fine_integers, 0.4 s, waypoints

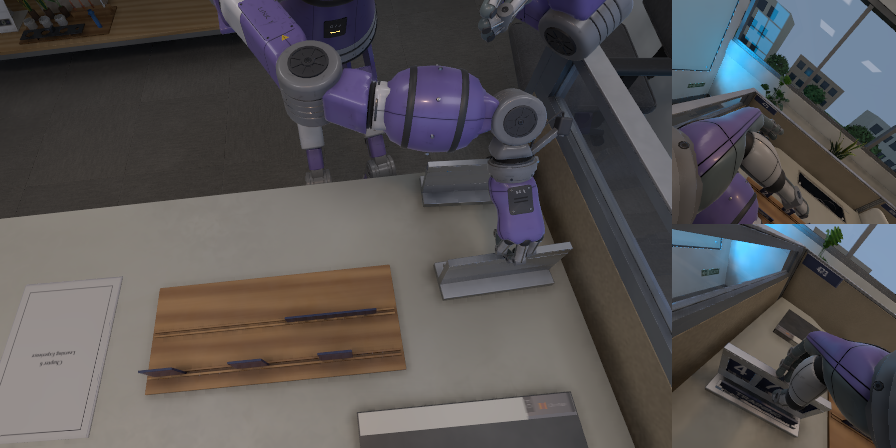R 609 181 125, 0 5 -100, 100 -9 -1, 19, tips 15 30 125, 23 64 125, 6 64 125, -10 40 66. L 472 45 506, 41 -85 -34, -89 -45 7, 96, tips 15 12 123, 21 -106 124, 4 -106 125, -13 -107 122. Base. Camera 831 -124 729, -47 4 -88, 20 98 -7
60933,18117,12467,-22889,-20895,-530,1926,1516,2971,12461,2348,6423,12541,649,6371,12456,-988,4028,6579,47244,4478,50562,18565,-10811,12463,9600,1504,1196,12309,2111,-10565,12424,396,-10618,12530,-1256,-10690,12154,0,0,0

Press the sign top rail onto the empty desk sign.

60531,18178,10802,-22876,-20896,-465,1961,1526,2948,12464,2350,6455,12551,656,6373,12523,-990,4027,6590,47260,4494,50548,18560,-10809,12462,9600,1502,1196,12309,2112,-10564,12425,396,-10617,12531,-1257,-10692,12153,4,10,1
